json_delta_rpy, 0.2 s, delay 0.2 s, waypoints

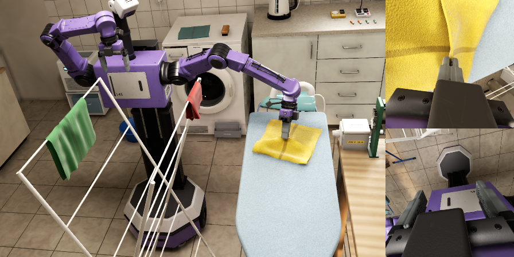R 283 30 1279, 0 0 -100, 0 -100 0, 94. L 299 752 939, 39 -11 -91, 86 -30 40, 4. Camera 1804 747 2028, -80 -22 -56, -18 98 -12

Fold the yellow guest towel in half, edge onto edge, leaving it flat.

{"right": {"position": {"x": 0.6, "y": 0.1, "z": 0.0}}, "left": {"position": {"x": -10.9, "y": 1.2, "z": -33.4}, "rotation": {"roll": 3.8, "pitch": 12.8, "yaw": 0.4}, "grip": 0.23}}
